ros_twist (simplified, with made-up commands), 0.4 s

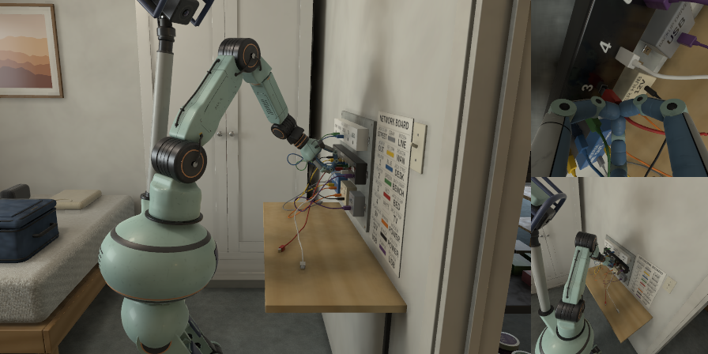R 568 195 1031, 73 -25 -63, -59 22 -77, 0, tips 0 -8 131, 8 3 133, -8 3 133. Base. Camera -119 -1138 1344, 29 93 -23, 96 -30 1

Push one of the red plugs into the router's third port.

twist: {linear: {x: 0.021, y: -0.006, z: 0.003}, angular: {x: 0.00, y: 0.00, z: 0.00}}
gripper: {position: 0.002}
thumb: {thumb_x: 0.000, thumb_y: 0.000, thumb_z: 0.000}
index: {index_x: 0.000, index_y: 0.000, index_z: 0.000}
middle: {middle_x: 0.000, middle_y: 0.000, middle_z: 0.000}
cmd_vel: {linear: {x: 0.000, y: 0.000}, angular: {z: 0.000}}
